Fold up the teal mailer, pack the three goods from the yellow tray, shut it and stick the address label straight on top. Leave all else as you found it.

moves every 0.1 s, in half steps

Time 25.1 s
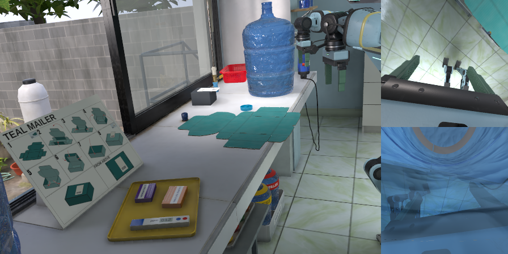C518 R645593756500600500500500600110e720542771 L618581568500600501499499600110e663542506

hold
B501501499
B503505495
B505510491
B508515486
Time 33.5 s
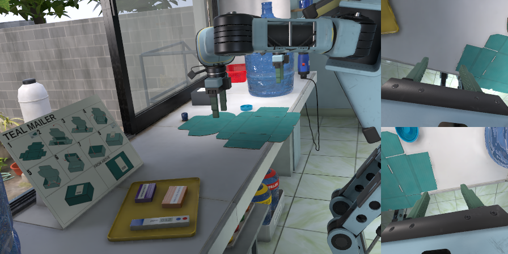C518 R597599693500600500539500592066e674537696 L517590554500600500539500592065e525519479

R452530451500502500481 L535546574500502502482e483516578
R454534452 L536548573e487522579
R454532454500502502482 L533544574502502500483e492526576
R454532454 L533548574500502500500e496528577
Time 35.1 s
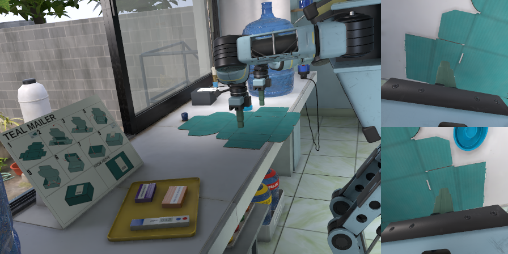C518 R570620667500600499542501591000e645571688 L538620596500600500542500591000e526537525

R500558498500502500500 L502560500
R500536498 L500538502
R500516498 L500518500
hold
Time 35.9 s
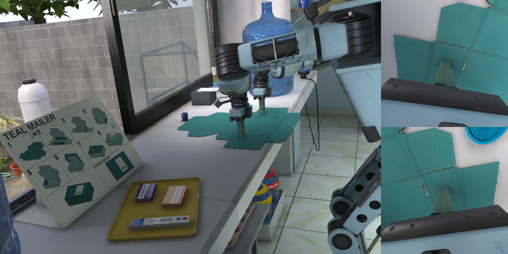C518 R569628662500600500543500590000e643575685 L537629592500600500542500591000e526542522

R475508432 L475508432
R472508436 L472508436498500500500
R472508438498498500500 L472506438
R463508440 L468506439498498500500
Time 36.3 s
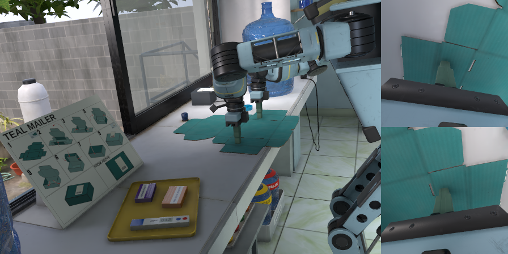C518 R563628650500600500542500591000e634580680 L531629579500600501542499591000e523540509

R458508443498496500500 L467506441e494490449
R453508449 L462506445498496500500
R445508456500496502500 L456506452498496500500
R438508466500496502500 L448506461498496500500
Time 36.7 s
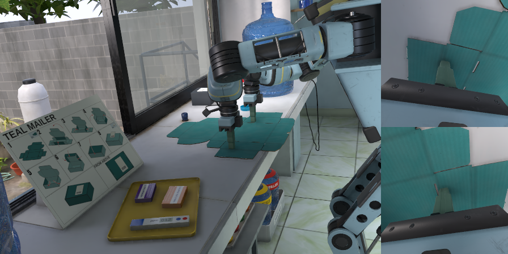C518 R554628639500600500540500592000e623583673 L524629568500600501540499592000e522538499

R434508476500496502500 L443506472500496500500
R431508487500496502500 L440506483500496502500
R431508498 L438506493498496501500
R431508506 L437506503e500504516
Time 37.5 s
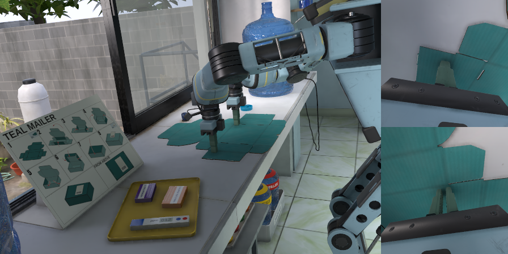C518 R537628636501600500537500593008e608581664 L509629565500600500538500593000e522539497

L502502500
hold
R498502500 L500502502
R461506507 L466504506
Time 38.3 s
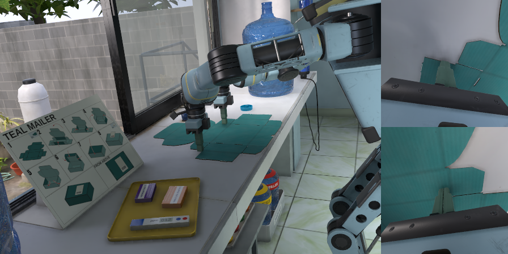C518 R523626639501600500537500593000e598576659 L496627566501600500537500593000e522540500

R462460557 L435462486
R449468576 L414468481e499492520
R442472578 L406474479
R460480556 L436482484
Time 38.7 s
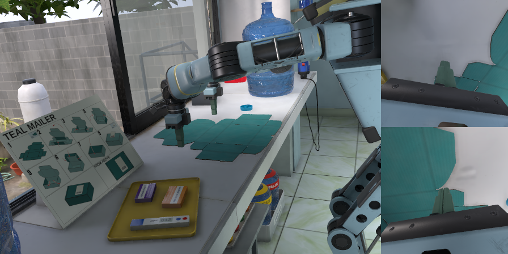C518 R514619654500600500536500593000e591567658 L479619563501600500537500593000e522539504

L479494495
L498498500
hold
R500502502
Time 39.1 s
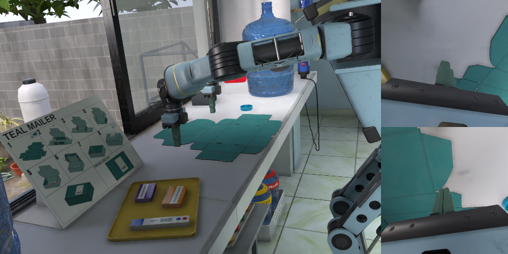C518 R512617656500600500536500593000e590565658 L476618562500600500537500593000e522539505

hold
hold
L500502500
hold
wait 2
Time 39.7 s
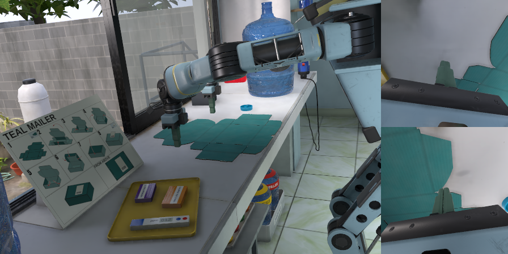C518 R512617656500600500536500593000e590565658 L476619562500600500537500593000e522539505

R542500512500506500500 L528500519500504500500
R584500527500510500500 L554498540500508500500
R605500534500510500500e595534576 L566496549500510500500
R596498529498508500500 L561496544500510500500
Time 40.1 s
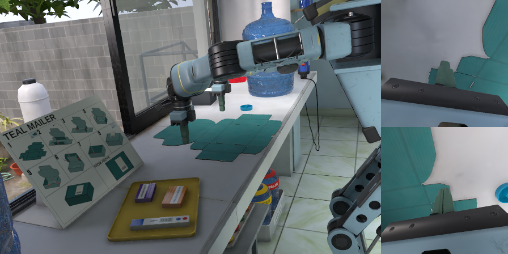C518 R526617661499600500542500591000e603571669 L485618569500600500541500591000e522538505

R560498517 L537500525
R520500503499502498500
R500500498
hold
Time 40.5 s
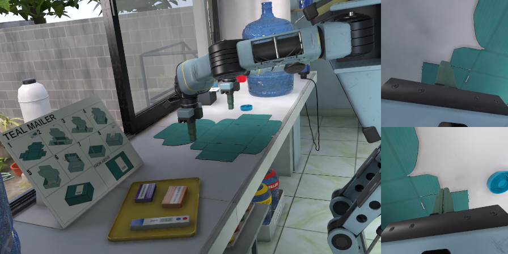C518 R533617663500600500544500590000e610572674 L490618572500600500543500590000e522537506

R501506502 L500506500
R501538502502500500500 L501540502498500501500e504516517
R500570502504500499500 L501572502496500501500e507534531
R500562500505500497500 L501562502496500501500
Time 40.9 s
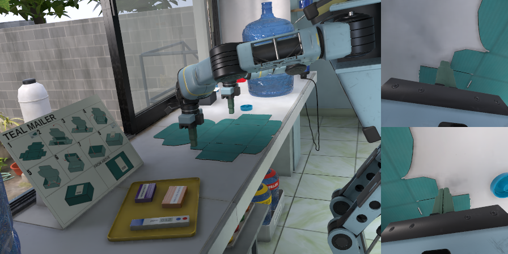C518 R534623663500600501544499590000e611575672 L490624572500600499543501590000e523541510

R497530495 L501530504497500503500
R495506488502500500500 L505506512
R494502482 L508504518
R493502486 L506504516
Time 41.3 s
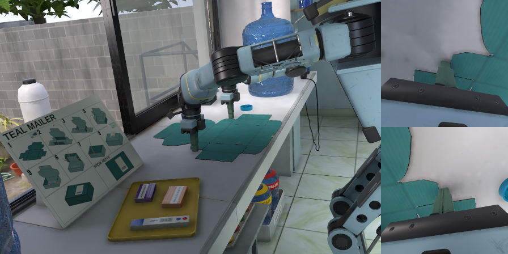C518 R533629661501600503544497590000e609576670 L491630574498600497543504590000e524543513

hold
L504504509500500498500
hold
hold
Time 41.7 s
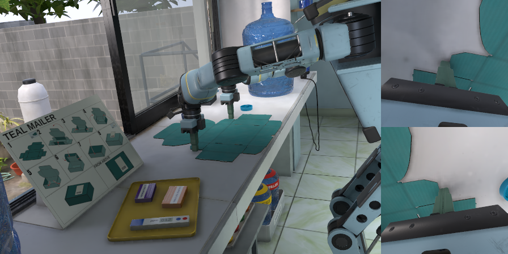C518 R533629661502600504544496590000e609576670 L491630574499600495543505590000e524544514

R496492493 L505492512
R496478493 L505480512
R493464488 L506466516
R490460481 L510460519
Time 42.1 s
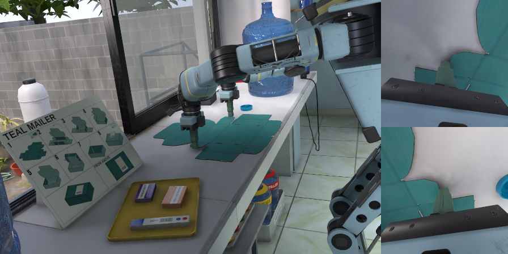C518 R533626661502600504544496590000e608575670 L491627575498600495543505590000e524541513

R488460474 L513460524
R490466475 L511464523
R502480500493498502500 L500478500507500498500
R514502528491498504500 L488502472509500496500e495496462
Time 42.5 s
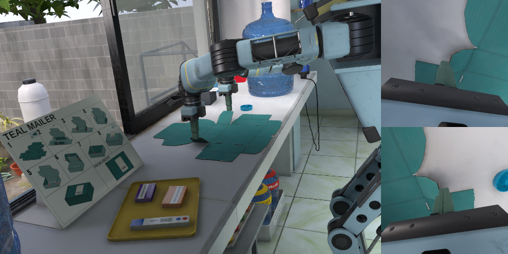C518 R532618659501600503544497590000e607573671 L492619577499600497543503590000e523538512

R516536535491500504500 L484536465509500496500e498516467
R508560516491500504500 L492560482509500496500e501536486
R498550493 L503552505
R489514479 L509514523502500499500
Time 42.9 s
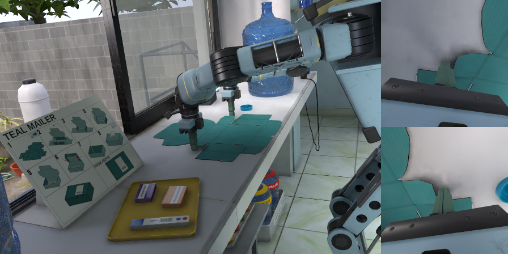C518 R533627663499600497543503590000e611576672 L490628573502600502543497590000e523543509

R486482474497500503500 L512480528504500499500
R488466474495500503500 L512466526504500499500
R484462465495498503500 L516462535507502498500
R481468458493498502500 L521466542507502498500
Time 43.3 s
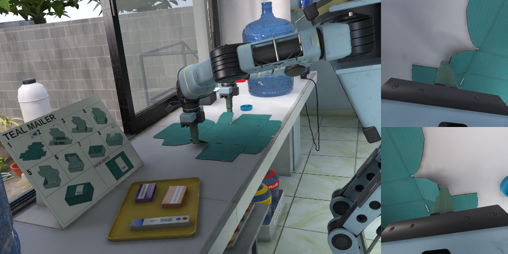C518 R531621658497600496544505590000e609575671 L492622578502600505543495590000e523541510

R479476452493498502500 L523476549507500498500
R476486447493498502500 L526486554507500496500
R476492453496500501500e478496482 L521494548e505496530
R478494456496500501500 L520494546504498499500e507496532
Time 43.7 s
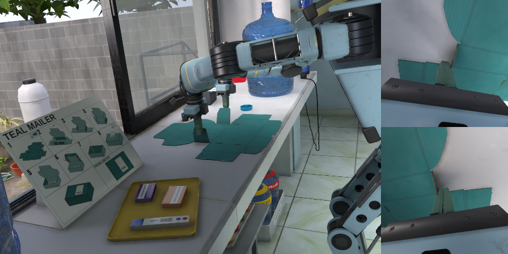C518 R527617650496600492543509590000e604574667 L497618586505600508543491590000e524539515

R482506456495500503500 L520506544504500499500e508506533
R481520458495500503500 L519520542504500499500
R484532463 L516530535502500499500
R486536472498500501500 L514536528502500499500
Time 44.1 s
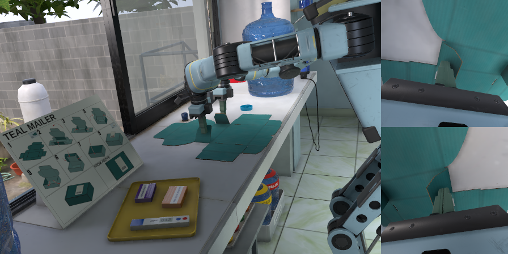C518 R522620640495599489543512589000e601576662 L501621596506599511543488590000e526542522

R491542479500500500500 L509544521500500500500
R495544486505500497500 L505544514495500503500
R498530493 L503530505
R497512497 L498512500
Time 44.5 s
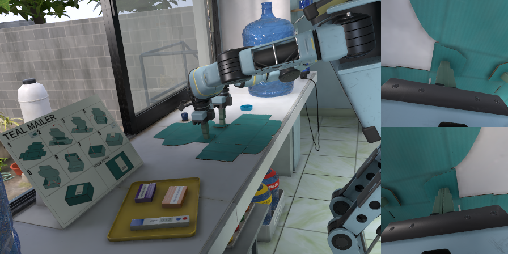C518 R521627636495599490543511590000e599578658 L503628599505599509543490590000e529547527

R480510491500498500500 L484512490500498500500
R459510482500496500500 L468512478500496500500
R448510475500494500500 L458512471500494500500
R447510473500494500500 L456512469498494500500
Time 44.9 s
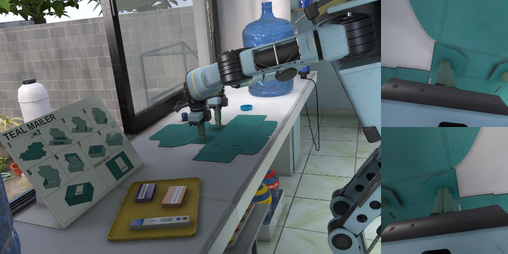C518 R514627634496599490541510591000e593575653 L498628596504599510541489591000e528548526

R448512475500494500500 L458510471498494500500
R448512475500494502500 L458510471498494500500
R446512475500494502500 L458510471500494500500
R452506478 L460506472500494500500
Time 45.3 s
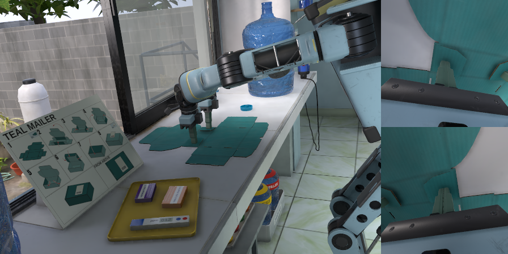C518 R504627629497599490536511593000e583567642 L489628591504599510537489592000e528549525

R472480495498498501500 L470480470502496499500e487480476
R496450517 L479450466502498499500
R510432542 L483432459
R520436552502500500500 L485434451496500501500
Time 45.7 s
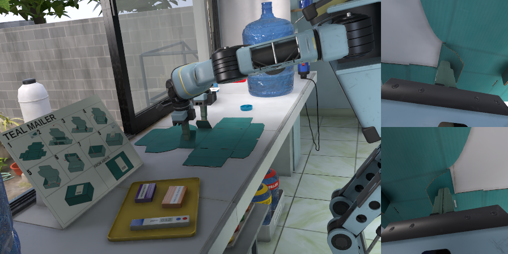C518 R502618632496599489535512593000e582564644 L484619583505599512535488593000e525543516

R520434552507500498500 L480432446491500502500
R515432547507500496500 L481432452491500502500
R510456527505500497500 L489456470
R504486509
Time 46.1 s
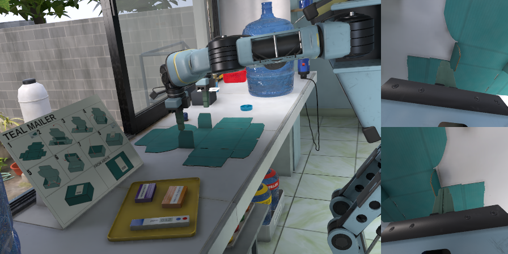C518 R506605641497600493535507593000e584560652 L480606574503600507535493593000e522535508

L502500500
hold
R500500500
hold
hold
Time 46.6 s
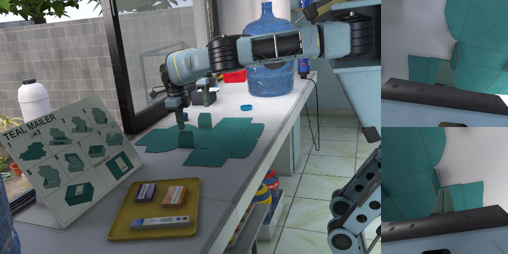C518 R506605641498600493535507593000e584560652 L480606574503600507535493593000e522535508

L500500500
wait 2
R538510497e531524532 L532510479498500501500e496486464
R576518494502500499500e560550558 L564518458e495482429
R596522493e572558559 L581520448498498501500e497486417
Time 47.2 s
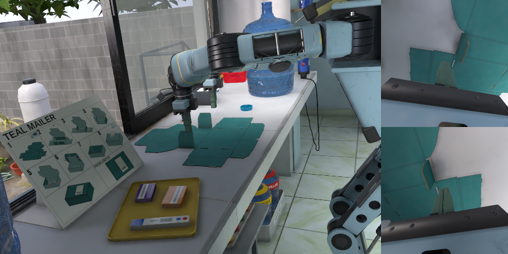C518 R516608641498600495536506593000e590565658 L489609568502600505535494593000e522532501

R599522491502498499500 L583522446496498501500e504492425
R598522493502498499500 L584522444e506492432
R598524493503500497500e572526550 L583524446496500499500e507496436
R600526493503500497500e570516550 L583524446e510500443
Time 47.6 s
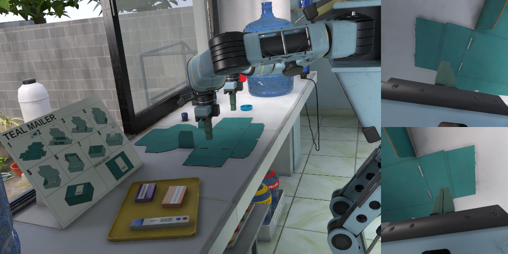C518 R537613639498600498535503594000e606574669 L507613556501600502535497594000e523531485

R600522493e572516542 L583520446496500501500e511500447
R601522492503498497500e572518534 L583520446e512502449
R599524491e569516529 L581522446496500499500e513506454
R565516493 L554514464e509504471
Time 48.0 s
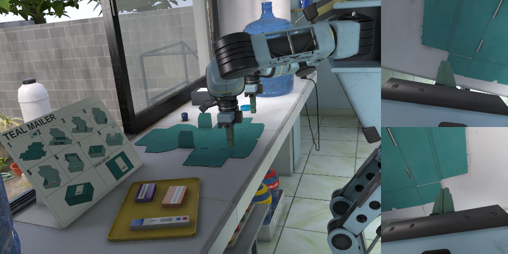C518 R558618638499600500534500594000e622578677 L524618544500600500535500594000e525531474

R525506498
L500502500
hold
hold
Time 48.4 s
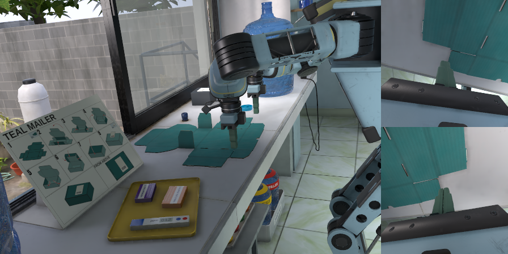C518 R559618638500600500534500594000e624578678 L525618544501600500535500594000e526531473

hold
R501540504502500499500 L500540498498498501500
R501574506504500499500 L500574498
R501562502504500499500 L502562500496500501500
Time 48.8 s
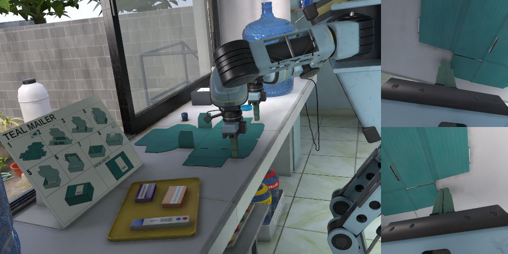C518 R559628639501600502535498594000e626580676 L525628543500600498534502594000e525536475

R499528498504498499500 L501528504495500503500
R495508488 L503508511
R494506482 L506502518
R494506482
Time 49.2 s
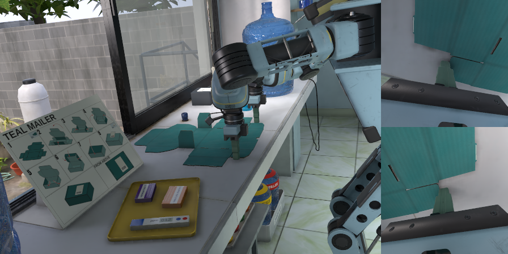C518 R558629637501600504534496594000e624581674 L526629545499600496533504594000e524538479

L500502508
Le498496508
hold
hold
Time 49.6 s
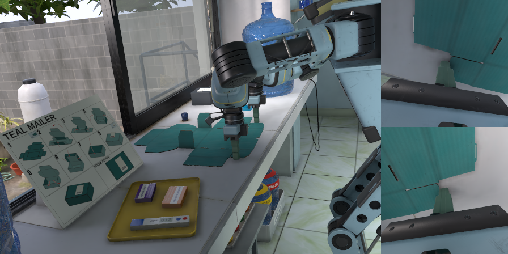C518 R558629637502600505534495594000e624581674 L526629546499600495533505594000e524537480

R495494486 L500490508
R496480485 L502476511
R494464482 L504464515
R493458478 L507460520
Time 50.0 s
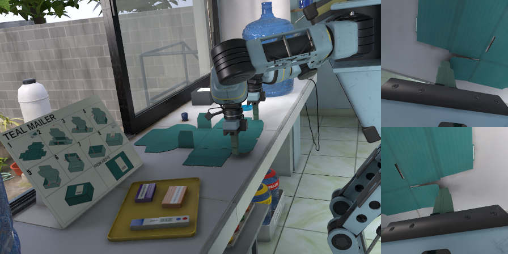C518 R558624636502600505534495594000e623581674 L526624546498600495533505594000e524535479

R491460471496500501500e473484502 L510460527
R492466473e473474508 L508464527
R500480500493498502500e504478519 L500480500507502498500
R510502527489498503500 L489502470511502497500
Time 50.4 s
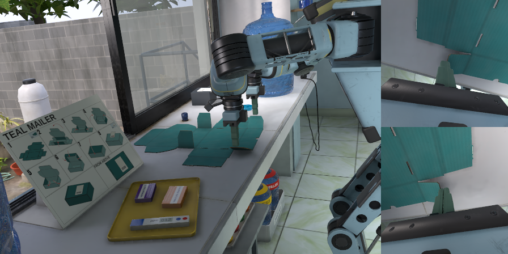C518 R557618635501600502534498594000e619576676 L526618547499600497534503594000e524532479

R513536532489500503500 L489538462511500497500e514514450
R508560516491500504500 L496562481509500496500
R499548496 L502548507505500497500
R491516479498500501500 L506514524
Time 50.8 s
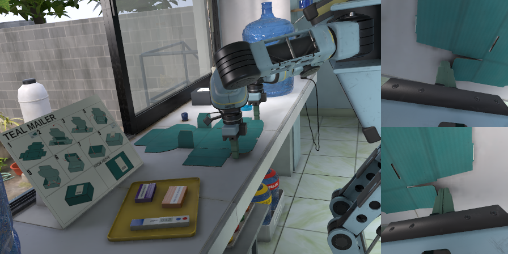C518 R558627637499600497534503594000e626578678 L526628545502600503534497594000e526537474

R488484472498500501500 L507482529504500501500
R491466471495500503500 L510466527506500499500
R489460462493500502500 L512460536509500498500
R486468455491500502500 L516466543507500498500
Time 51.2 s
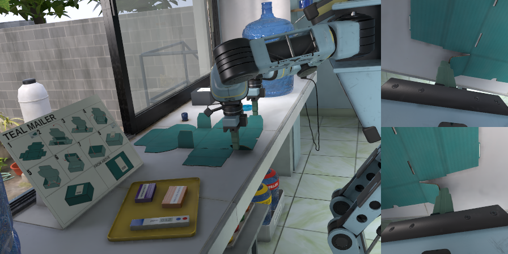C518 R557621633498600496534505594000e623578677 L527621549502600505534495594000e525535476

R484476449491500502500 L517476549507500498500
R483488444491500502500 L518486554507500498500e491498537
R481490452 L515490549507500498500e492494535
R484494455496500501500 L515494547
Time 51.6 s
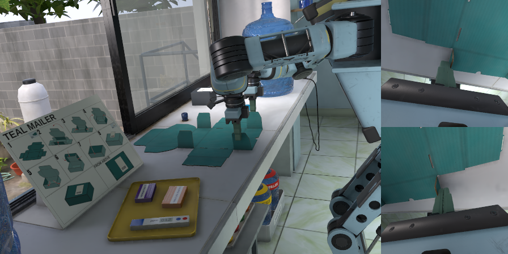C518 R553617622497600491534510593000e617580672 L531617561504599509534490594000e523533482

R484506455496500501500 L516508543504500499500
R484516457495500503500 L514518543504500499500
R487528462 L513530538
R491536469 L511536531502500499500
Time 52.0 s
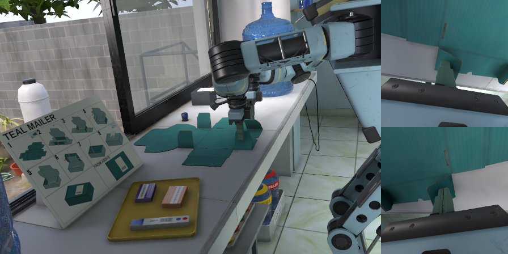C518 R549621613496599488534513593000e612583667 L535621569505599512534488593000e522537491

R493544478502500500500e494510482 L507544520500500500500
R495544486504500499500 L503544511495500503500
R499528496 L502528507
hold
